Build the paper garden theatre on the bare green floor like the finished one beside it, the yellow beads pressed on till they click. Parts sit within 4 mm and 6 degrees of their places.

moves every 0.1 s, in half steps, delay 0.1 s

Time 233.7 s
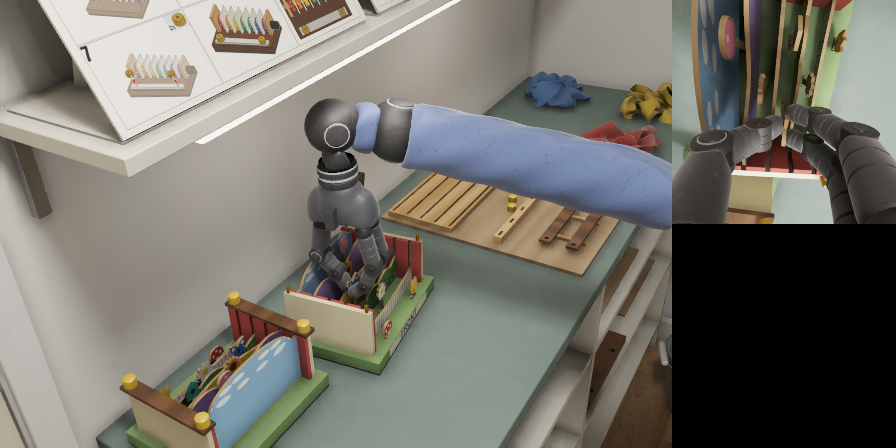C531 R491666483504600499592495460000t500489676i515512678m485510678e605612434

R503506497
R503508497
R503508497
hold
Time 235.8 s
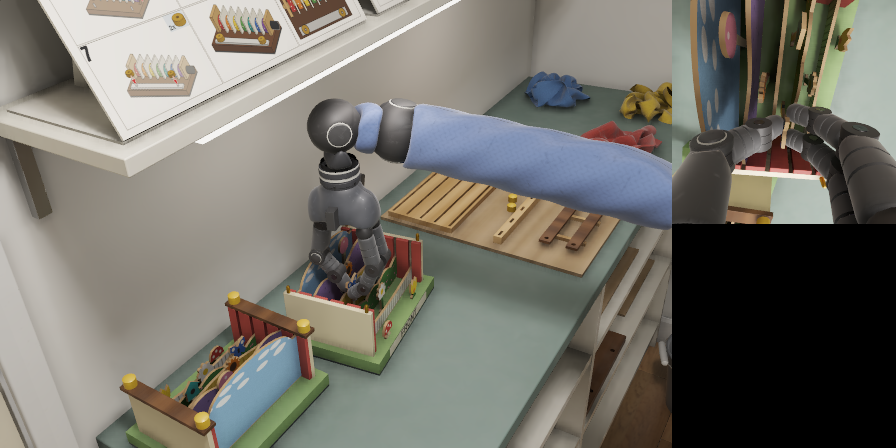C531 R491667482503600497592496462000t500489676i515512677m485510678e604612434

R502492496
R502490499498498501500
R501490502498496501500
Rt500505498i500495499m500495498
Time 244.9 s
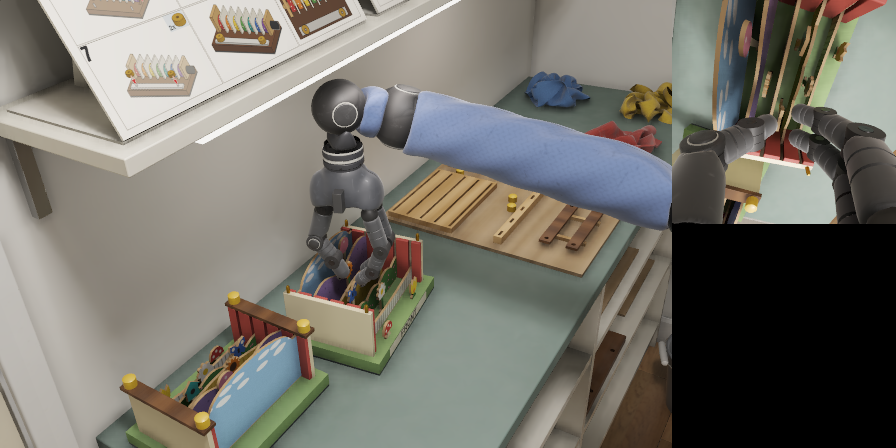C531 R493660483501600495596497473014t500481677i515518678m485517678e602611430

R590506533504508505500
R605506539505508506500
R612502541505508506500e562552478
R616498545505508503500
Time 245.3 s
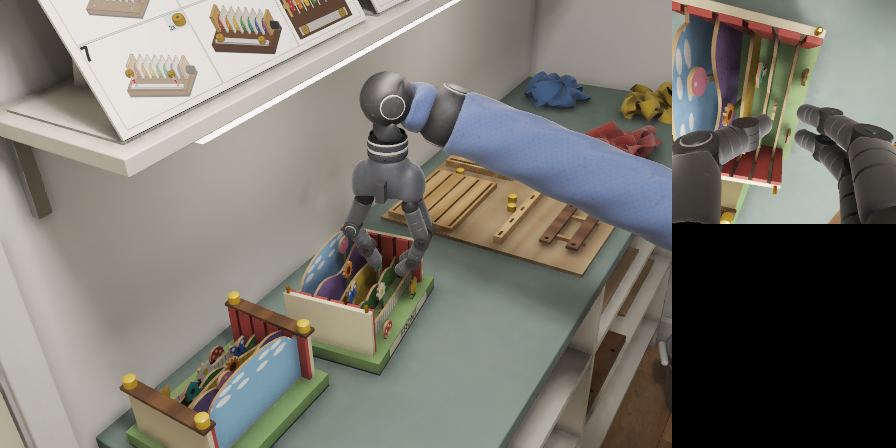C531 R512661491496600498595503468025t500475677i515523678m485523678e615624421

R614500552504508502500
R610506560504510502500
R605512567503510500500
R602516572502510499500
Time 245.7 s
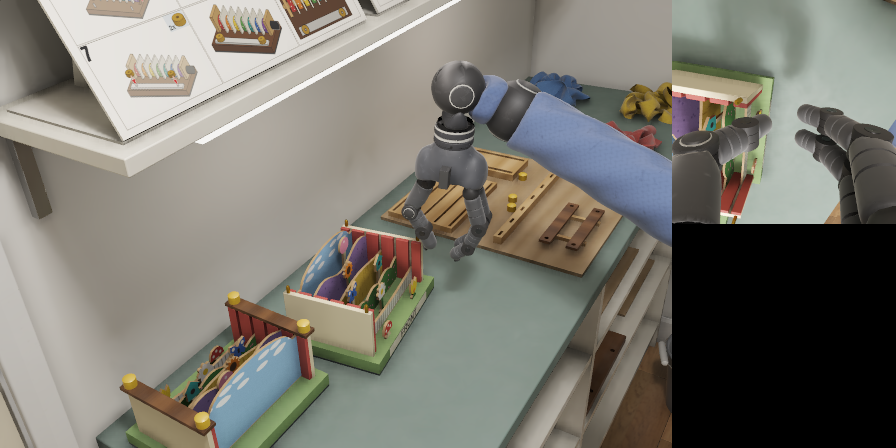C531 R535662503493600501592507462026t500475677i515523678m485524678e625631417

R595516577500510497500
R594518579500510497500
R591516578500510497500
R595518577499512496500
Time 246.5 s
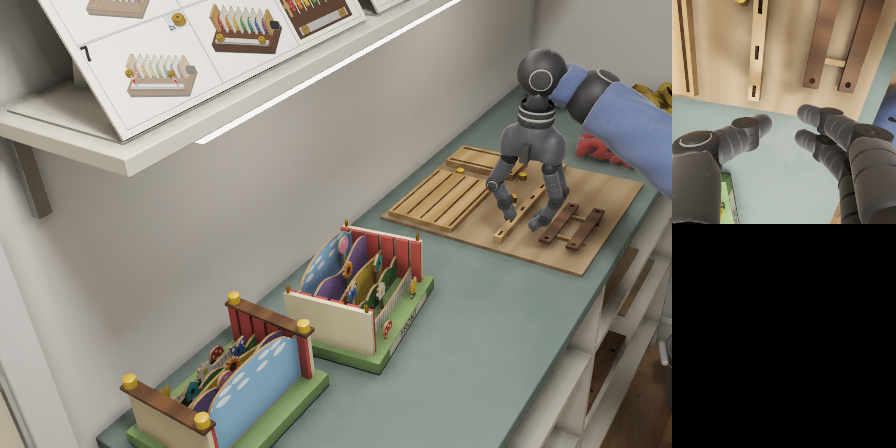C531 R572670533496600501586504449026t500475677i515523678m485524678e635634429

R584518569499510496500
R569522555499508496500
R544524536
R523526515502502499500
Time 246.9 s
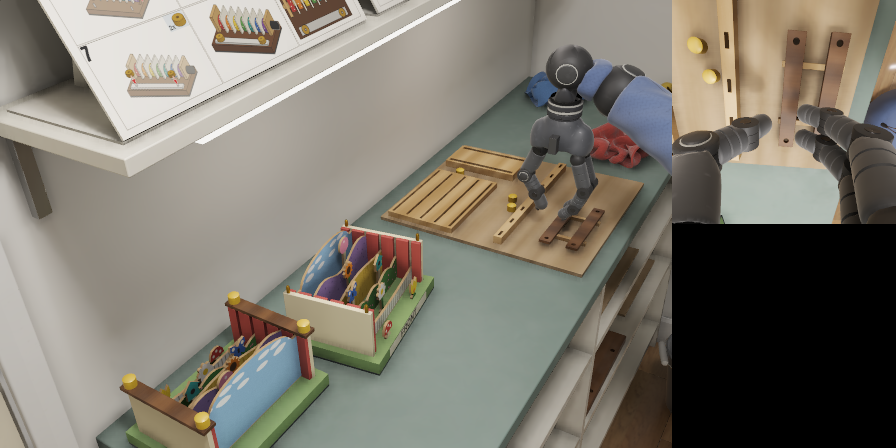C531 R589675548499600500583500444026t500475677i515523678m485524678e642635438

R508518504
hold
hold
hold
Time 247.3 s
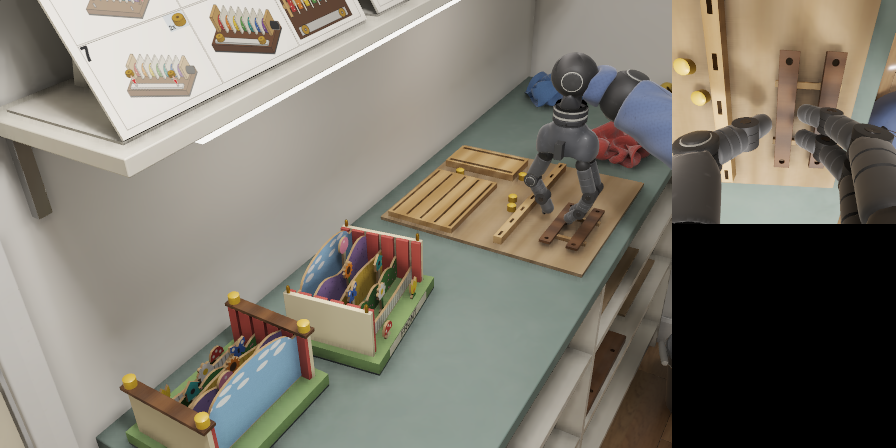C531 R592679550500600500582500443026t500475677i515523678m485524678e645636440

R503508497
R505520496
R505528496503502500500
R503524497
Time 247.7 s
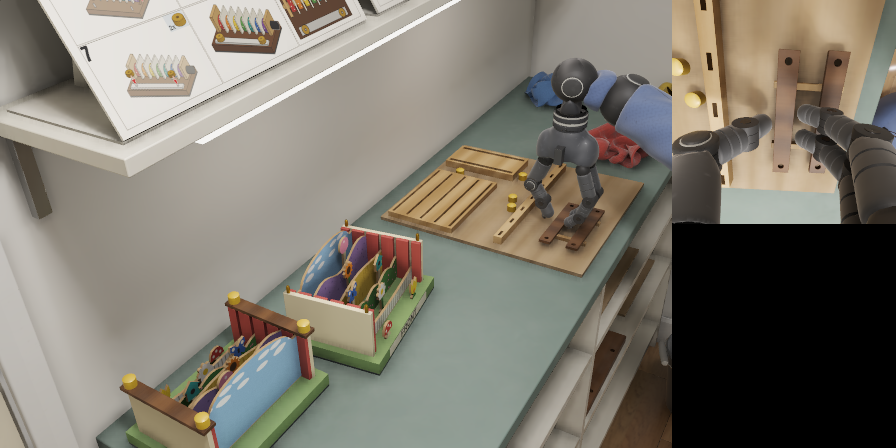C531 R592682550500600500582500443026t500475677i515523678m485524678e647637440

R503512497
hold
hold
Rt500504500i500496500m500496500
Rt500505500i500495500
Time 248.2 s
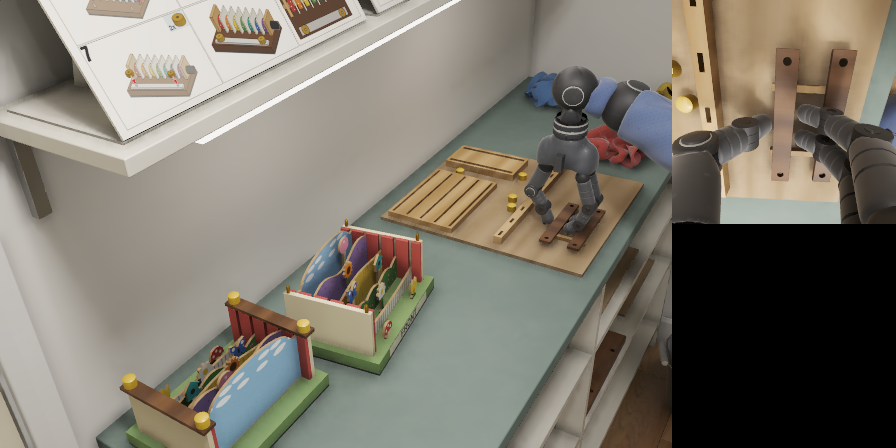C531 R592685550500600501582501442025t500475677i515523678m485523678e651638441

R502498499t500505500m500495500
Rt500502500i500495500m500495500
Rt500503499i500498499m500499499
Rt500506497i500496498m500496498
R502500499t500510496i500494497m500494497
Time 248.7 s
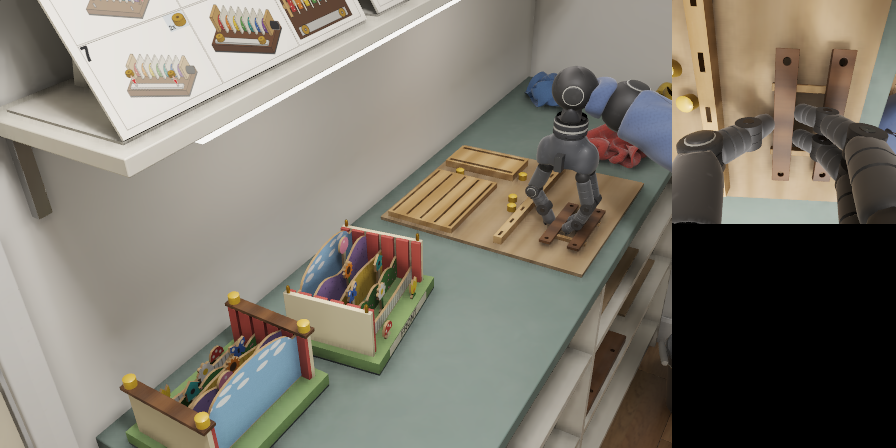C531 R592685550500600501582501442019t500478677i515520678m485520678e650638441

Rt500510496i500493498m500493498
Ri500493498
hold
hold
R500484497
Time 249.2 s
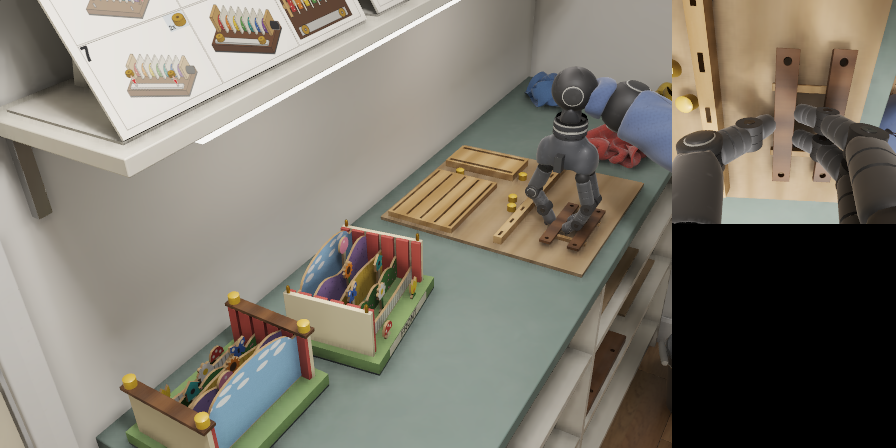C531 R592685550500600501582501442017t500480676i515519678m485520678e651638441

R497470493500502500500
R482462481500506503500
R465462466499514506500
R445466447499522506500
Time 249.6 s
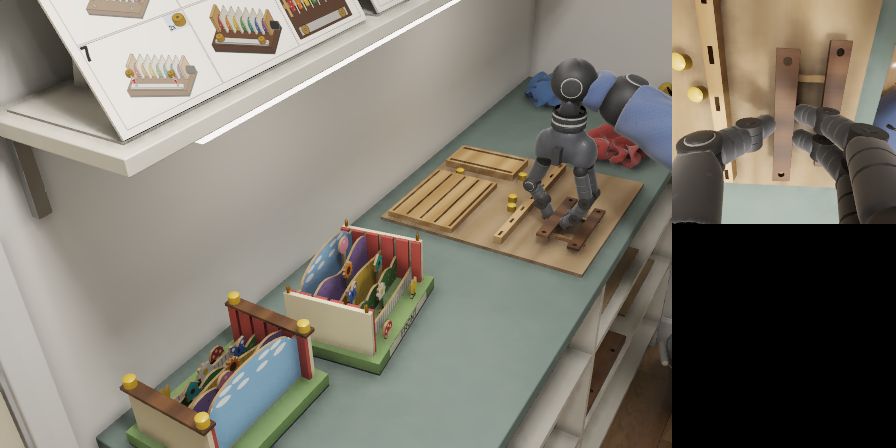C531 R589680547499600501580502440017t500480676i515519678m485520678e647637439

R432468434499528506500
R420466426499532508500
R416464421498534510500
R415462422496534508500
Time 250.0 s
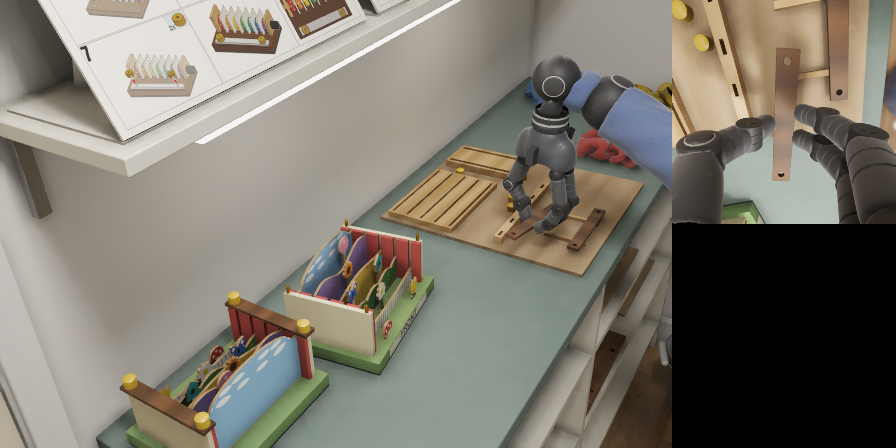C531 R572672532493600502563506422017t500480676i515519678m485520678e641637427

R415462420495534509500
R416462421495534509500
R415466420495534509500
R415470422495534509500
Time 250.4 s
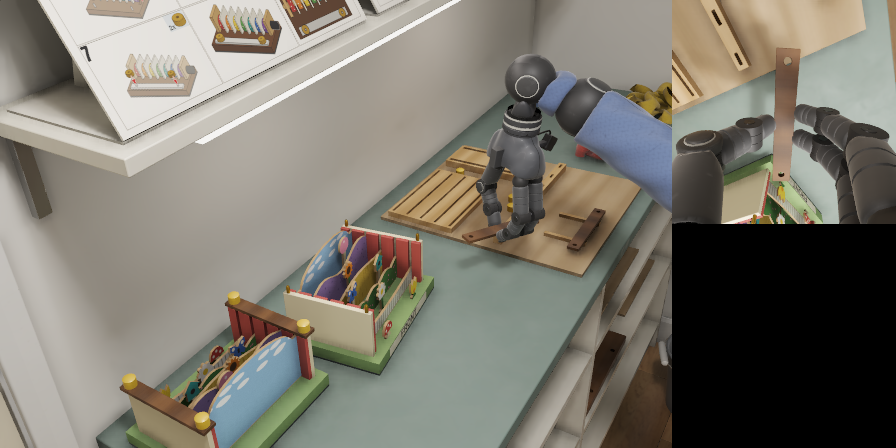C531 R556666517488599501544506410017t500480676i515519678m485520678e638637421

R410472423493536511500
R411468428492536509500
R411462431492536506500
R408460433492536506500
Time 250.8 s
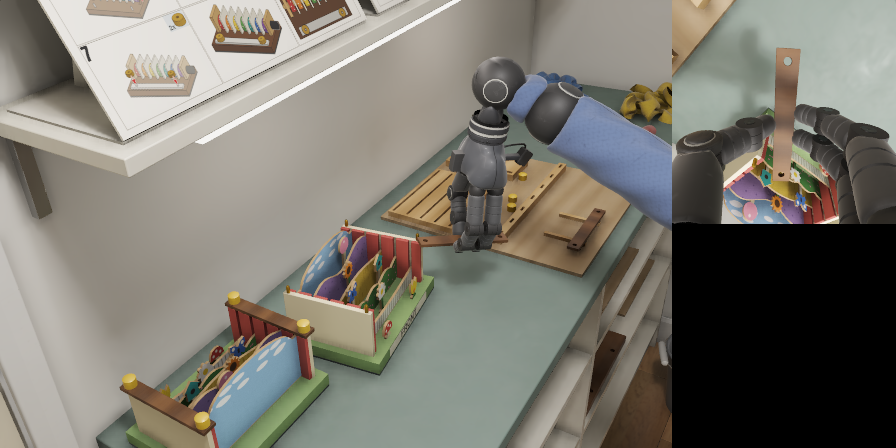C531 R534660500483598500516503401017t500480676i515519678m485520678e634636416

R406468434492536506500
R406494434489536509500
R407520436488534510500
R408528440489530506500
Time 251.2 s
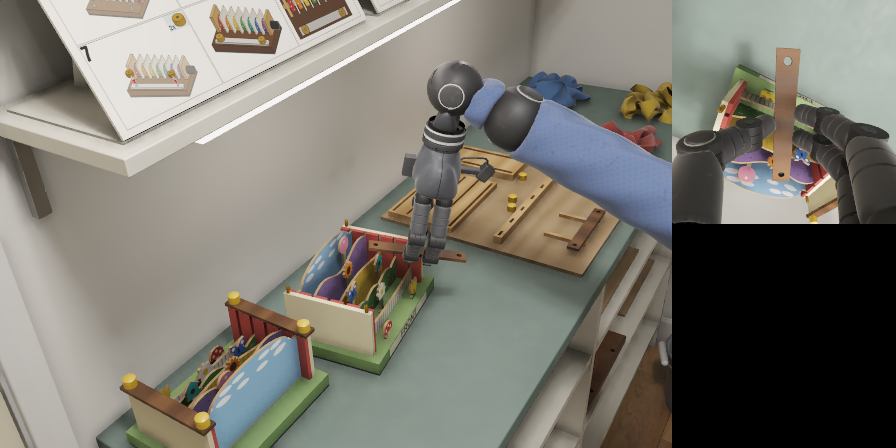C531 R514659487478598499490496401017t500480676i515519678m485520678e629633417

R408520446493528501500
R409498450495528491500
R412478451496528483500
R419462460498526478500
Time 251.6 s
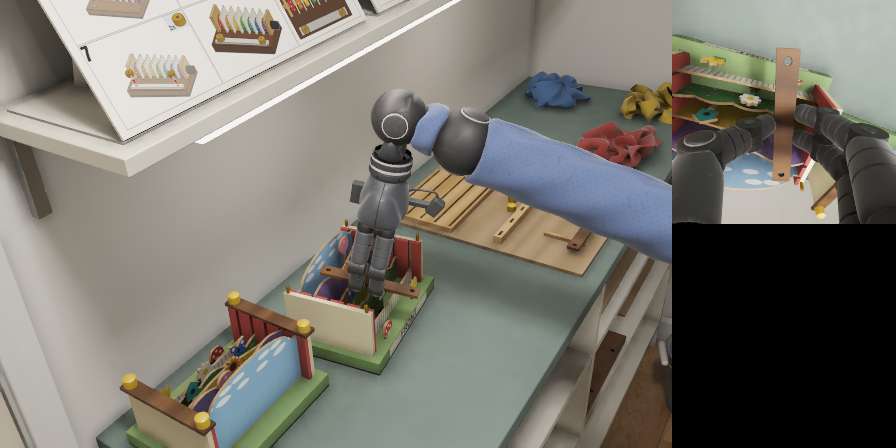C531 R496661477483598499471494404017t500480676i515519678m485520678e624629421

R435464467501522479500
R453470476500516484500
R468482482501510489500
R481496489499506493500
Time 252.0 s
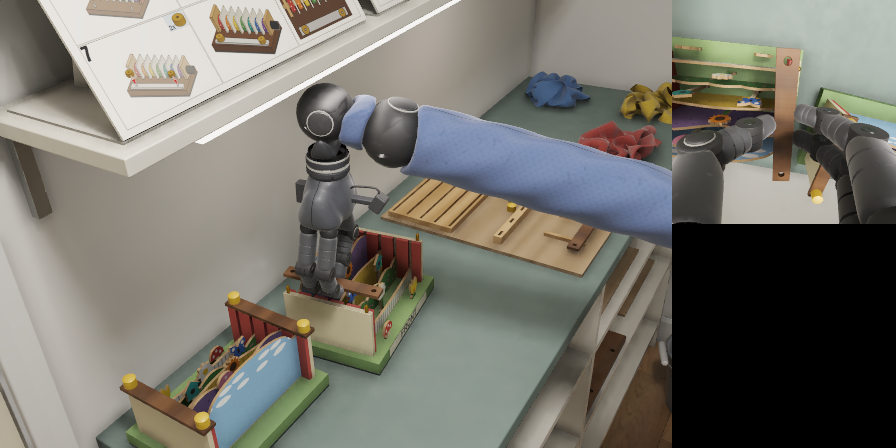C531 R484655471497600501457499410017t500480676i515519678m485520678e608617429

R492508493
R497508497
R502502499500500500500
hold
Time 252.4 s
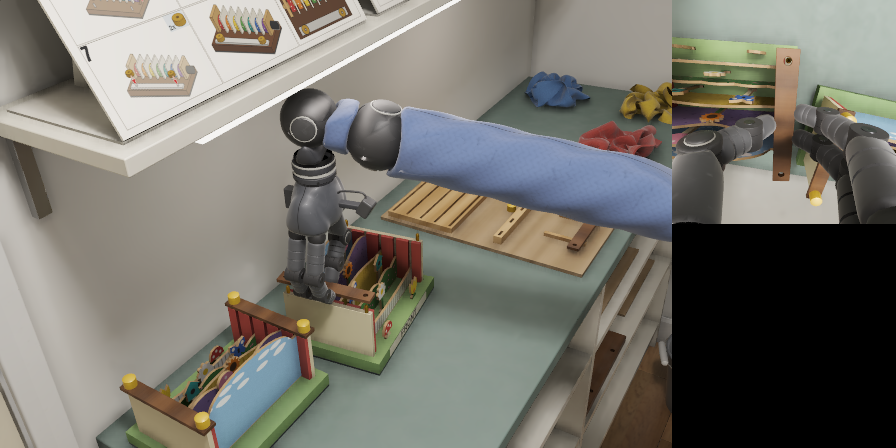C531 R481657470500600500456500410017t500480676i515519678m485520678e605613431

hold
R503498497
R503502495498502504500
R503506495
R505506496
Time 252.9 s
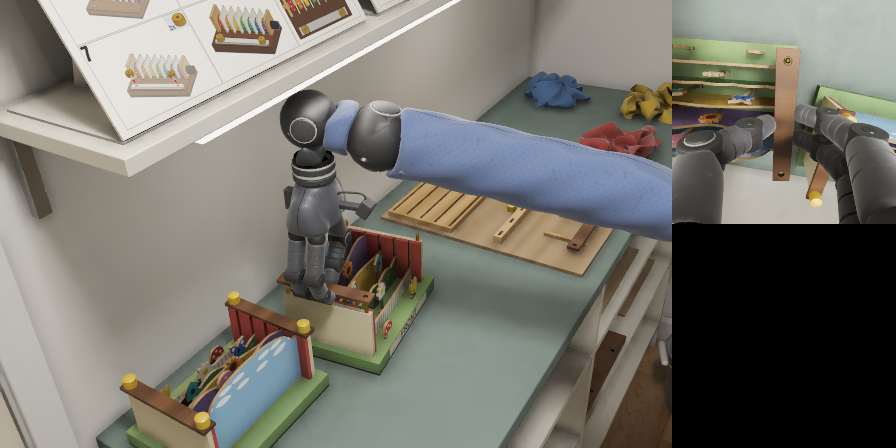C531 R481658470498600500455499411017t500480676i515519678m485520678e605614430

R503504497
R502506499
R502506499
R502506499
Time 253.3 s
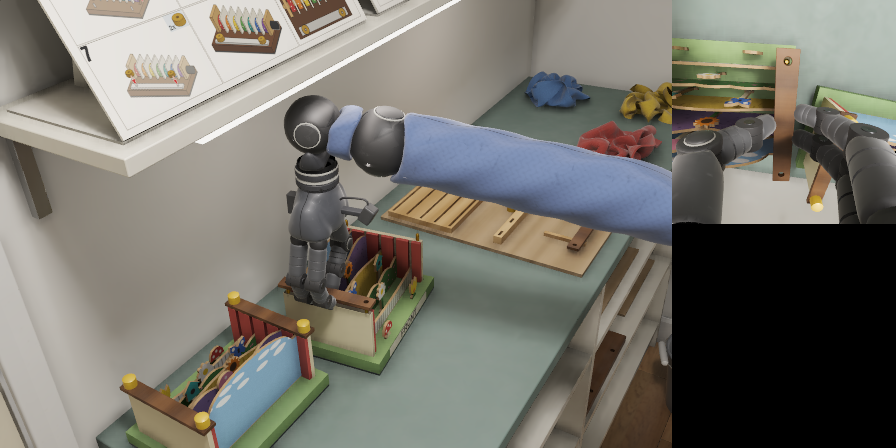C531 R482660470498600499455499411017t500480676i515519678m485520678e606614430

R503506497500500500500
R503508497
R503508497
R502506499
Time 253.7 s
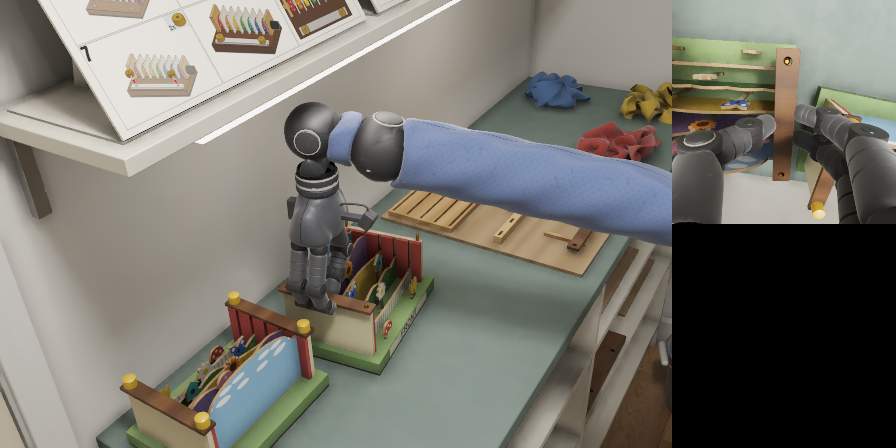C531 R482662470499600499455499411017t500480676i515519678m485520678e606614430

R502504499
hold
hold
R503496497
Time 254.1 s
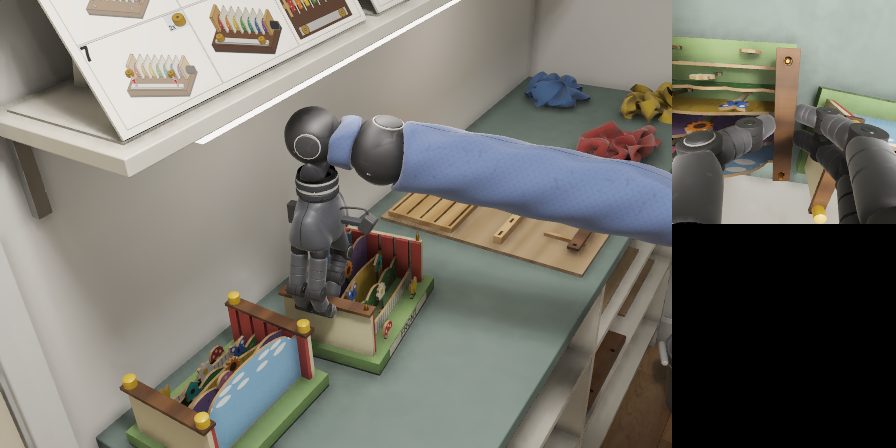C531 R481663470499600499455499411017t500480676i515519678m485520678e606614430

Rt500508498m500492497
hold
hold
hold
hold
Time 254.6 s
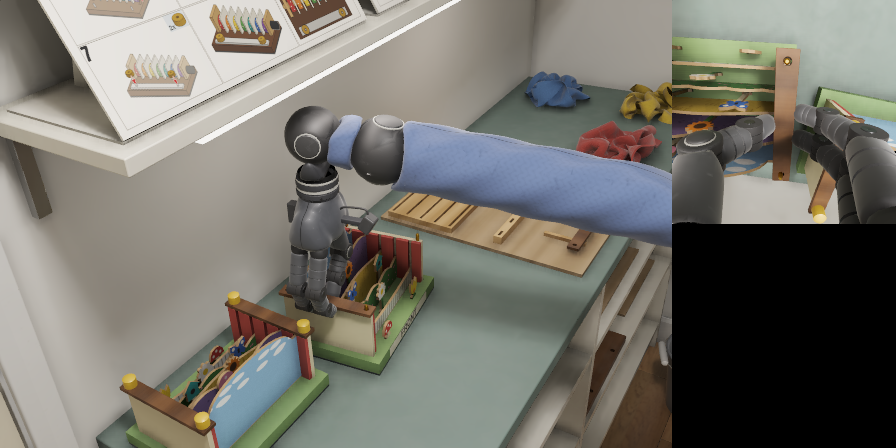C531 R482663470499600499455499411019t500478677i515520678m485520678e606614430

Rt500505499i500496499m500496499
Rt500501500i500499500m500499500
Rt500499500i500501500m500501500
Rt500497500i500503500m500503500
Rt500496500i500504500m500504500
hold
Rm500502500
hold
Rt500499500i500501500m500501500
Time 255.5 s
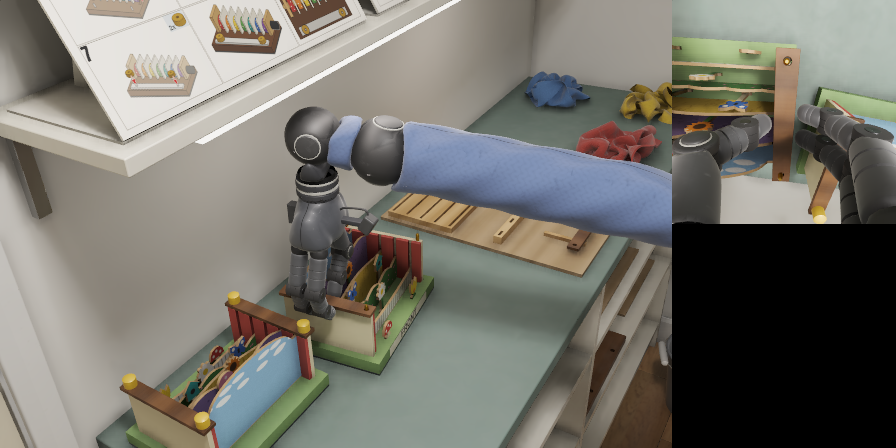C531 R482663470499600499455499411028t500474677i515524678m485524678e606615430

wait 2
R502480499
R504464499
R507458502497502503500
R513468507494504502500
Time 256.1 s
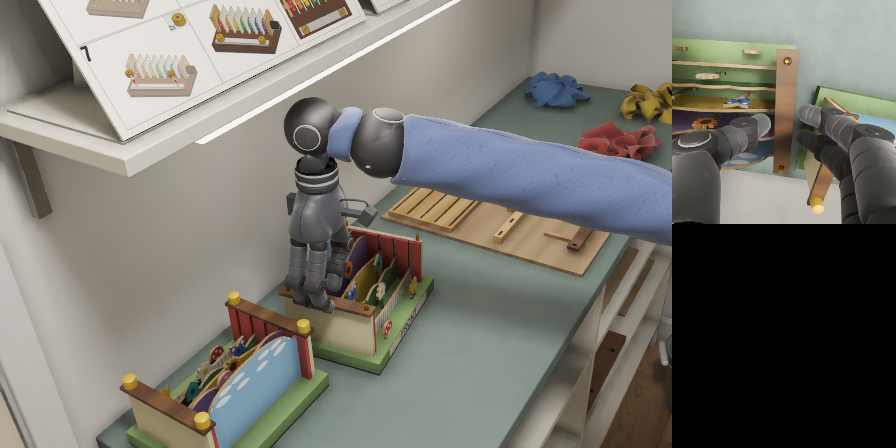C531 R482659470498600499455499411028t500474677i515524678m485525678e606614430

R525484516489506506500
R538496526482510509500
R558512538474516513500
R574516548470524514500
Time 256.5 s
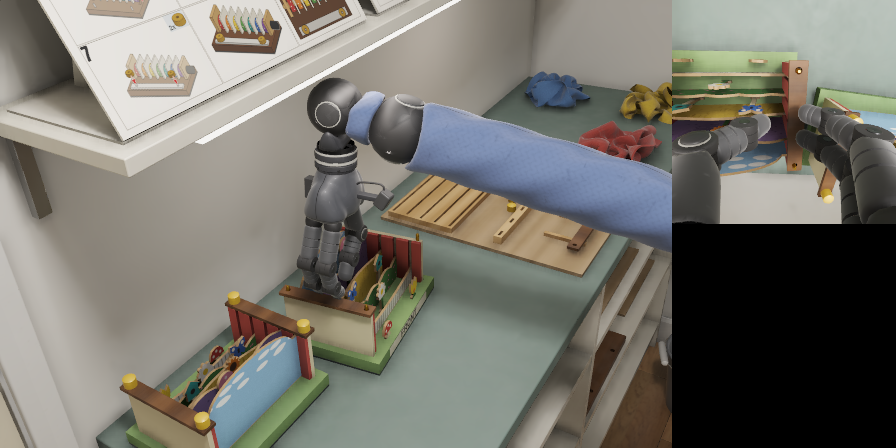C531 R487657474492599489450487415028t500474677i515524678m485525678e608617426

R592518557473530511500
R603508561478534508500
R606490559493540498500
R606474556507542489500
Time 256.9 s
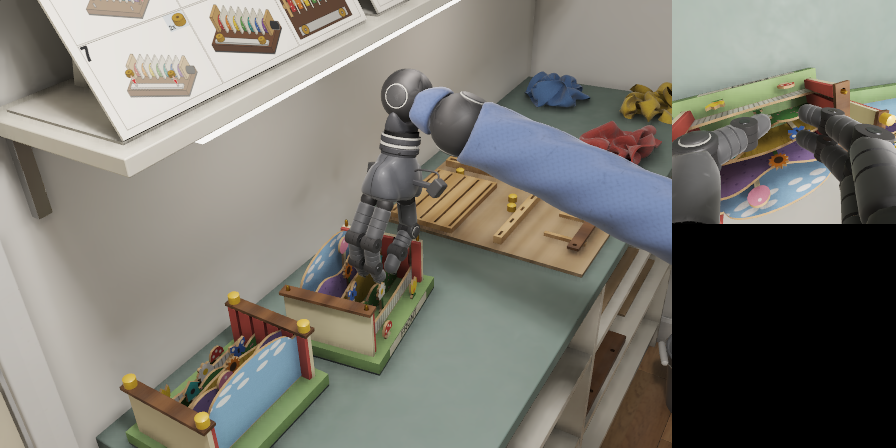C531 R509659487479595475431468435028t500474677i515524678m485525678e615625415

R608482557512544486500
R609500559508546488500
R607518560502544490500
R604528560500542490500
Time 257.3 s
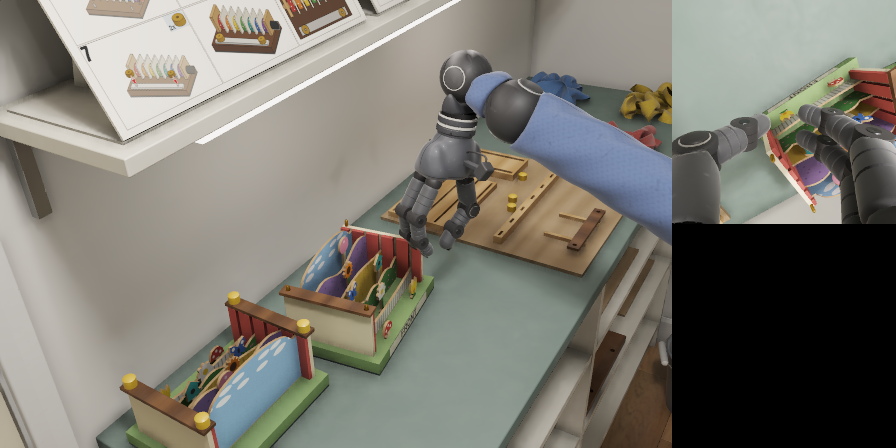C531 R531659499481597487412477459028t500474677i515524678m485525678e632634420

R604528560500544490500
R604522560504544489500
R607518560504544489500e583526549
R604516560504544489500
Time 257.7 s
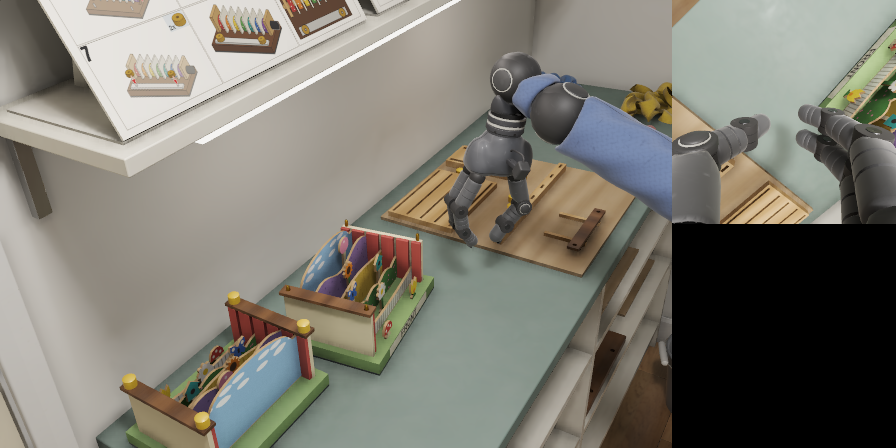C531 R550664511484598493403483484028t500474677i515524678m485525678e644639424

R607518563502546490500
R606522561504544492500
R604526560506544495500
R603526558507544497500
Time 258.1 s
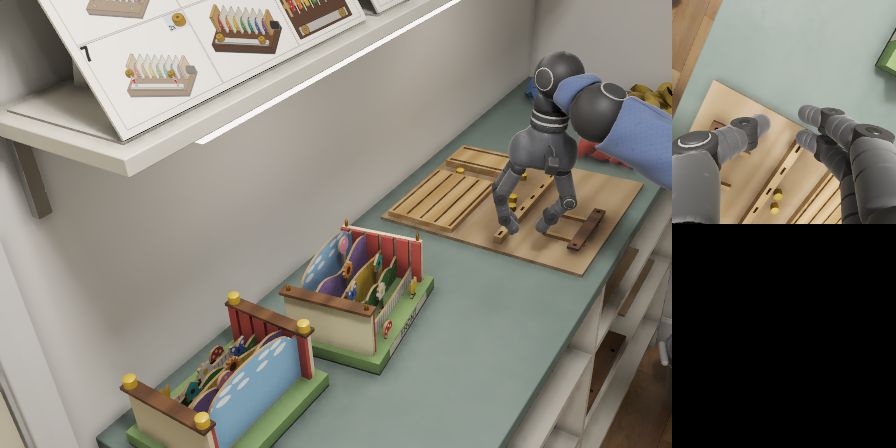C531 R572669524488599499402488516028t500474677i515524678m485525678e661644432

R604522560505544493500
R604516560500544490500
R592510554496538488500
R575512542493532488500
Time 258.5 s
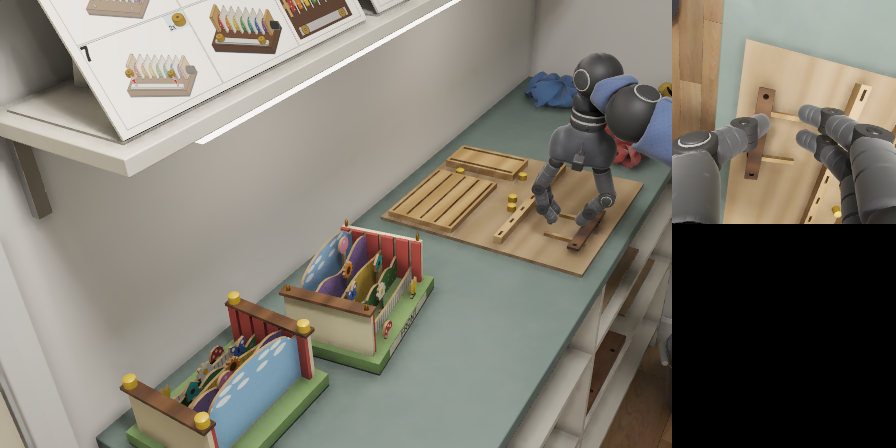C531 R595674538494600504413493549028t500474677i515524678m485525678e679645440

R551518526494522489500
R528524513497512493500
R511516501
R503504497
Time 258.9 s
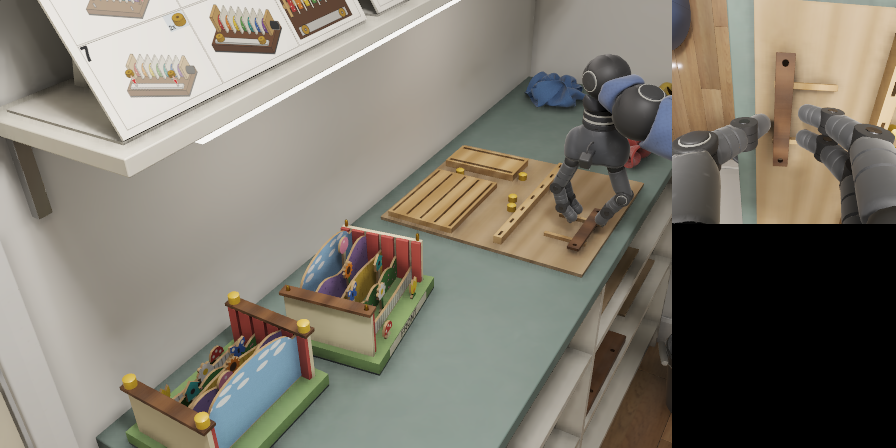C531 R603679542500600501419500558028t500474677i515524678m485525678e682645444

hold
hold
R503510500500498500500t500502499
R504522499499496498500t500501500i500499500m500499500
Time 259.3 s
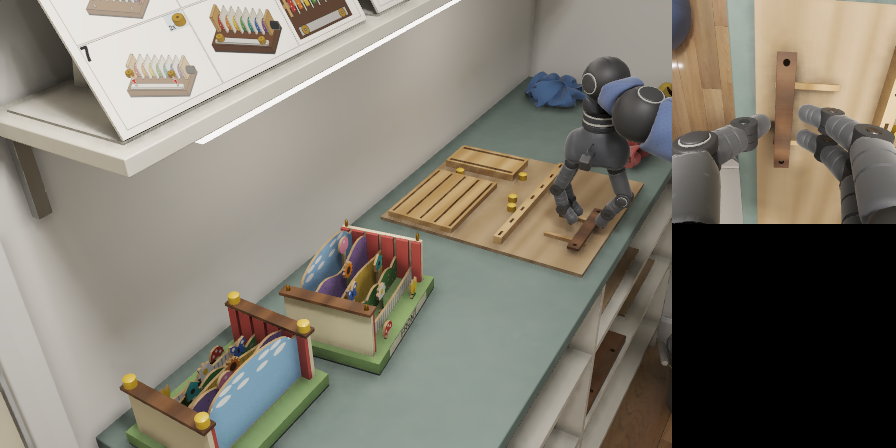C531 R603680542500600501418500558028t500474677i515524678m485525678e682645444

R503528497
R502524499
R502512499
hold
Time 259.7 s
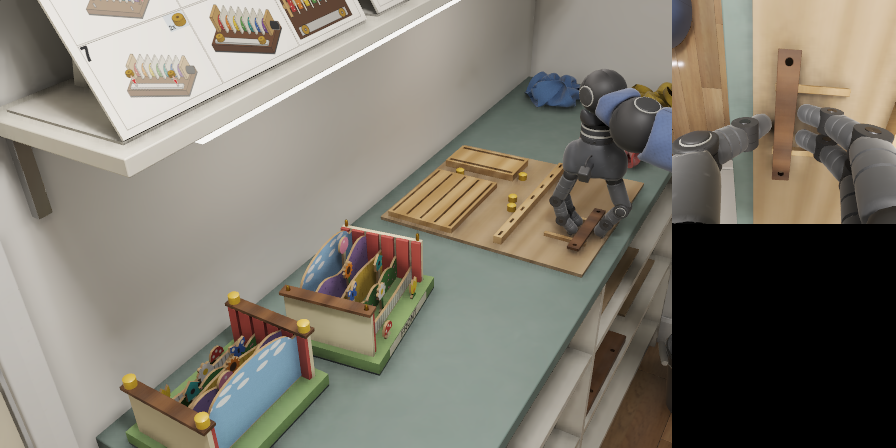C531 R603685542501600500418501557027t500475677i515524678m485524678e681645442

R502498499t500505500i500496500m500496500
Rt500506500i500495500m500495500
hold
Rt500506500i500495500m500495500
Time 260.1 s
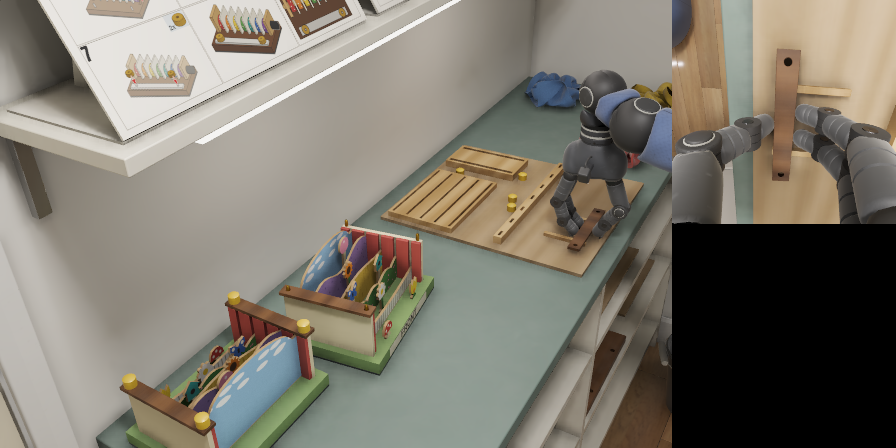C531 R603685542501600500418501557020t500478677i515520678m485520678e681645442

Rt500503498i500498499m500499499
Rt500507497i500496498m500496498
Rt500510495i500493497m500494497
Rt500510496m500493497
R503498497m500493498
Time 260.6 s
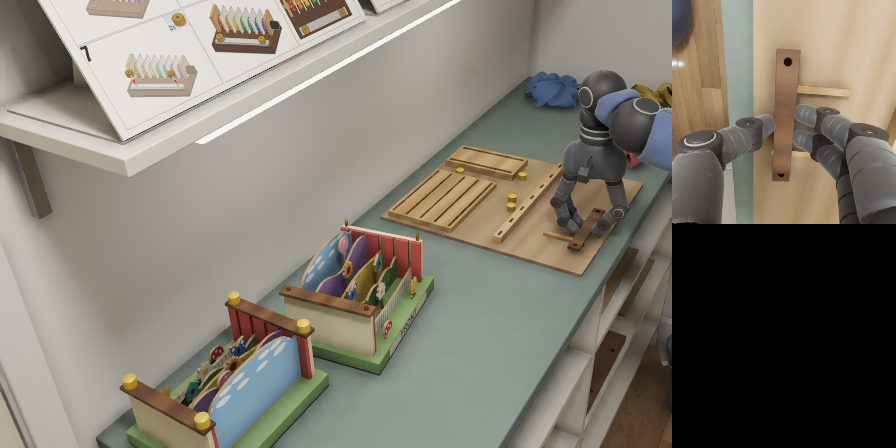C531 R603685542501600500418501557018t500480676i515520678m485520678e681645442

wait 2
Rt500509497
hold
R502494499
R499482498
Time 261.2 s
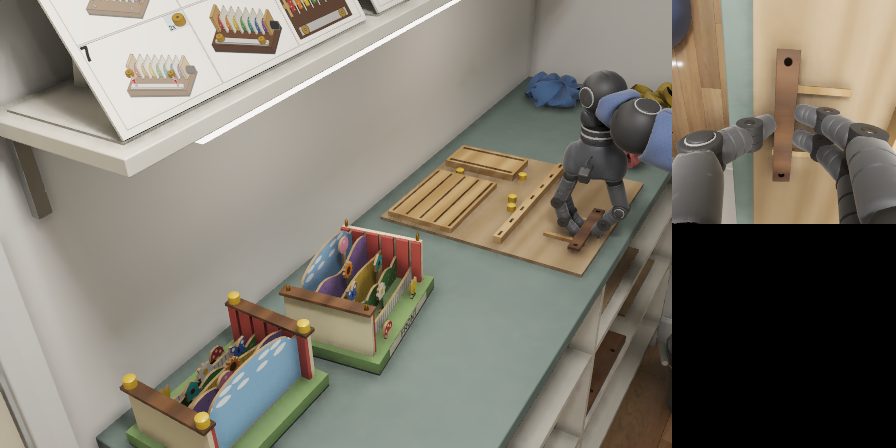C531 R603685542501600500418501557017t500480676i515520678m485520678e681645442

R493468498500504500500
R473462496498514501500
R450464492498524501500
R419468485498534501500
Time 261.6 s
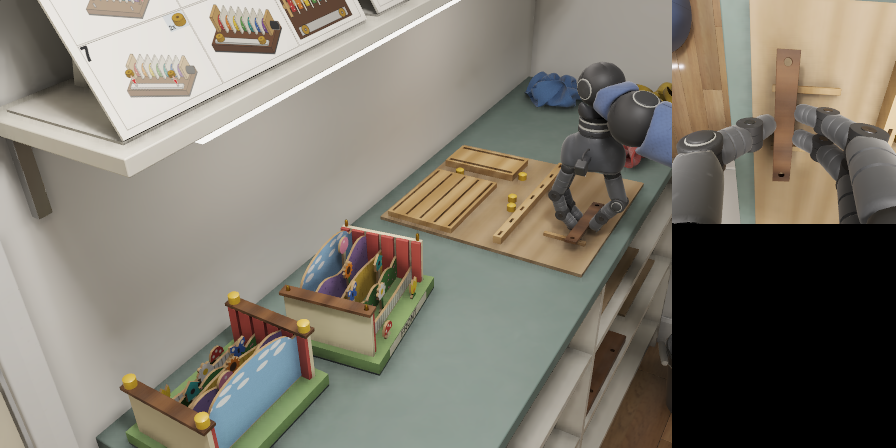C531 R600680542500600500420500560017t500480676i515520678m485520678e681644444

R397468483498544501500
R387468481498548501500
R381464480498552501500
R381464480497552503500
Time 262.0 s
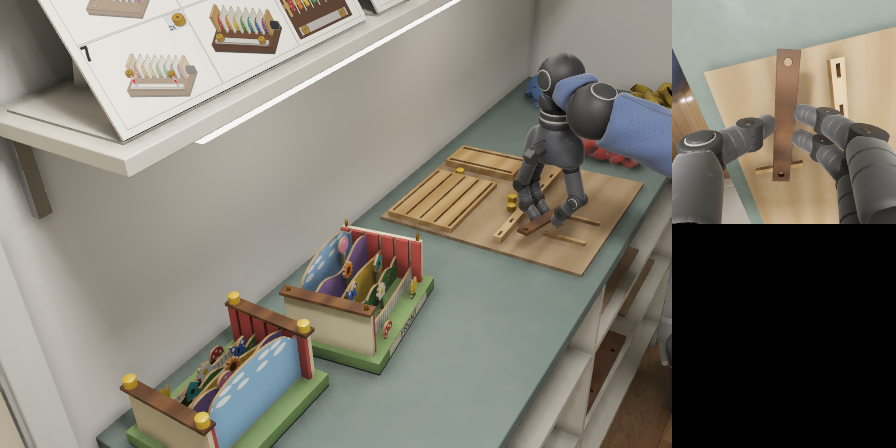C531 R580675539500600499441501580017t500480676i515520678m485520678e670640453

R381466480497552503500e408456538
R380466478497552503500
R381464480498552501500
R383462479498550501500
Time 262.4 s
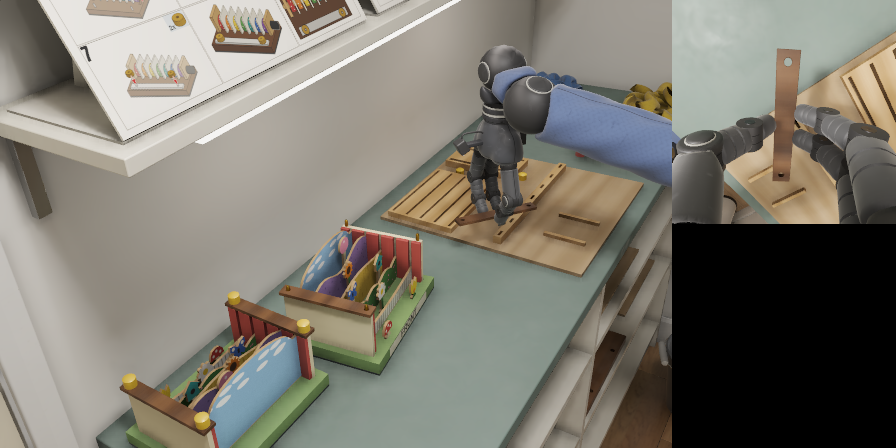C531 R554668535499600497475502597017t500480676i515520678m485520678e653631461

R386464479498550501500
R386482479496548501500
R387496478496546501500
R397490465498542501500
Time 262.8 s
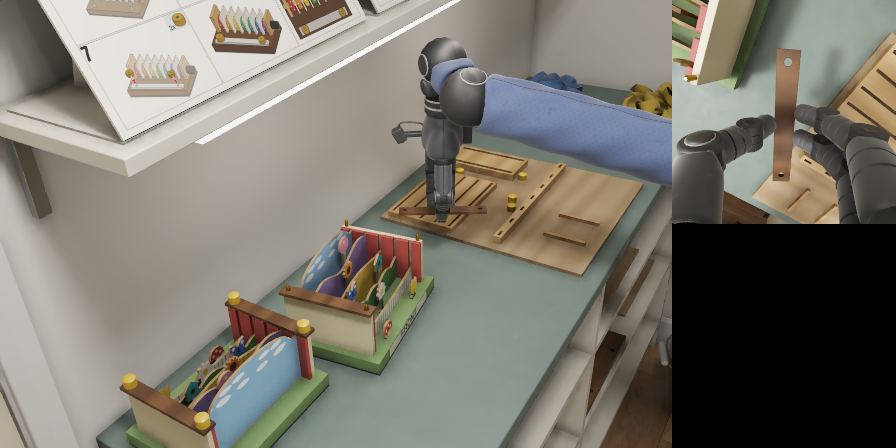C531 R526664531499600495516505599017t500480676i515520678m485520678e626616463

R414470454504534499500
R434456450507526499500
R450452453507520499500
R467462462504514499500
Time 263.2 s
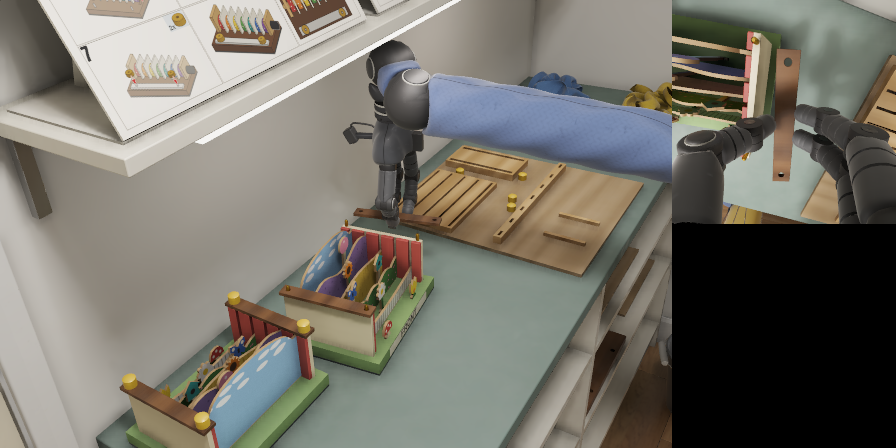C531 R510660523500600497537503593017t500480676i515520678m485520678e617610462

R479476473504510499500
R488496482
R493508488500502500500
hold
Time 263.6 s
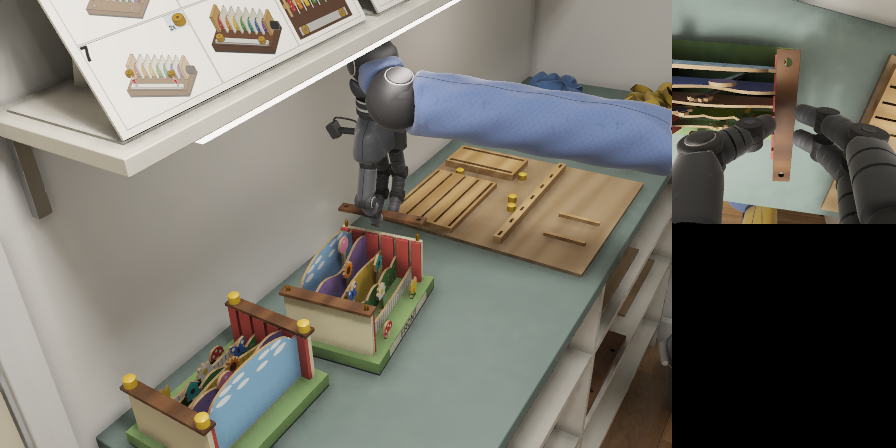C531 R504655517501600501544499590017t500480676i515520678m485520678e613607462

R503500497
hold
R504496499
hold
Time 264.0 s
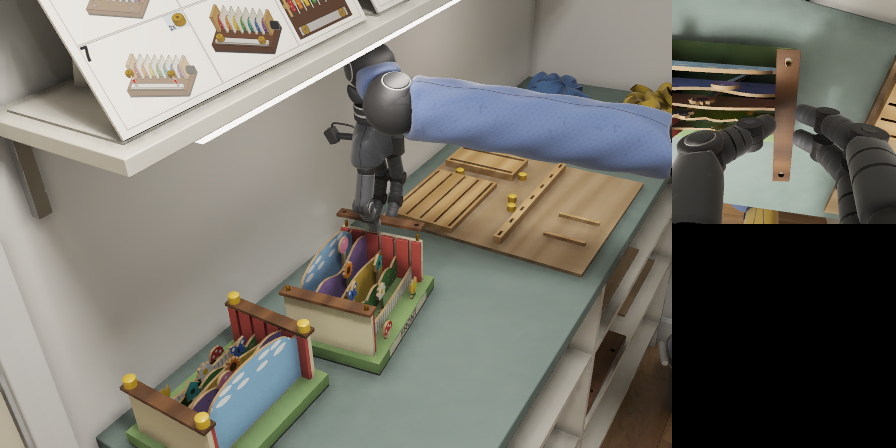C531 R504657516501600500544499590017t500480676i515520678m485520678e613608461

hold
hold
R503494500
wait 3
R504496499501502502500
R506498498501504502500
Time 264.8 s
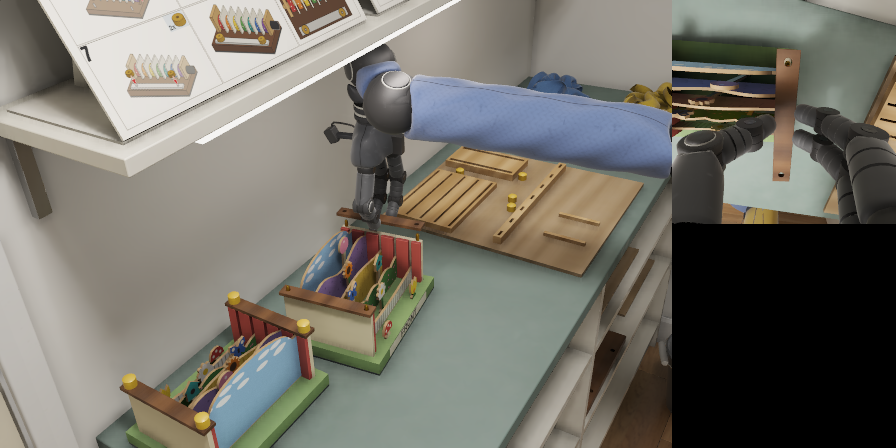C531 R504657517501600500544499590017t500480676i515520678m485520678e613607461

R506502498
R505502496
R503504497
R503504497
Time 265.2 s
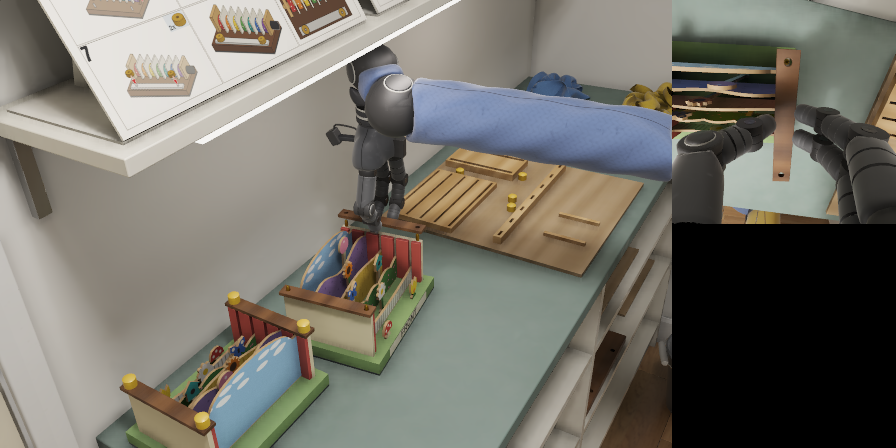C531 R504658516500600501546499589017t500480676i515520678m485520678e613608460

R502506499
R502506499
R503508497
R503508497
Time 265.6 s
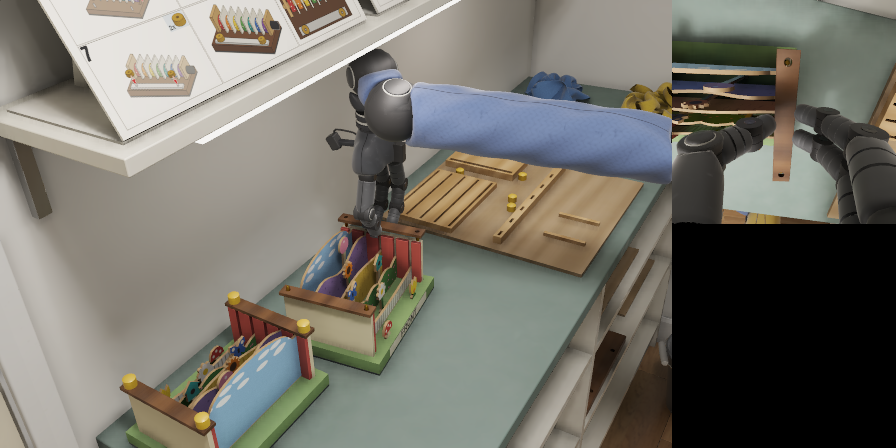C531 R504660517500600501546499589017t500480676i515520678m485520678e613608459

R503508497
R503504497
R504502499t500508497i500492497m500492497
hold
